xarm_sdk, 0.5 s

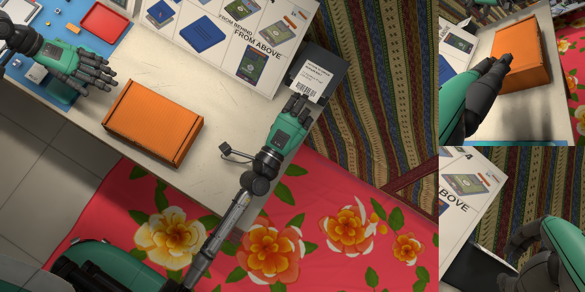R 770 -181 80, 88 0 -47, 47 0 88, 26, tips 15 27 124, 23 67 125, 6 68 125, -10 40 66, -21 39 60. L 517 301 84, -12 -16 -98, -39 92 -10, 29, tips 56 -104 74, 26 -143 97, 5 -153 102, -18 -144 97, -40 -123 85. Base. Camera 312 -240 1237, 22 13 -97, 54 -84 1
right.set_servo_cartesian([770.4, -181.2, 80.0, 118.2, 0.2, 90.0])
right.set_gripper_position(229)
right.move_thumb(15.2, 26.6, 123.9)
right.move_index(23.4, 67.4, 125.4)
right.move_middle(6.1, 67.6, 125.4)
right.move_ring(-9.8, 40.1, 66.3)
right.move_little(-20.9, 39.3, 59.9)
left.set_servo_cartesian([517.2, 300.8, 83.7, -174.1, -9.8, -158.0])
left.set_gripper_position(261)
left.move_thumb(55.7, -103.8, 74.4)
left.move_index(26.4, -143.4, 96.6)
left.move_middle(4.7, -153.2, 102.3)
left.move_ring(-17.8, -144.4, 97.1)
left.move_little(-39.8, -122.6, 85.4)
base.move(0.0, 0.0, 0.0)

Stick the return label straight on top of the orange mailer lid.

right.set_servo_cartesian([776.6, -181.3, 79.0, 118.2, 0.3, 89.7])
right.set_gripper_position(205)
right.move_thumb(15.2, 29.6, 123.4)
right.move_index(23.5, 65.4, 124.9)
right.move_middle(6.1, 65.6, 124.9)
right.move_ring(-9.8, 40.1, 66.4)
right.move_little(-20.6, 39.4, 60.1)
left.set_servo_cartesian([517.4, 300.6, 83.6, -174.0, -9.8, -158.0])
left.move_thumb(55.1, -103.7, 74.4)
left.move_index(26.4, -143.3, 96.7)
left.move_ring(-17.4, -144.3, 97.3)
left.move_little(-39.9, -122.4, 84.6)
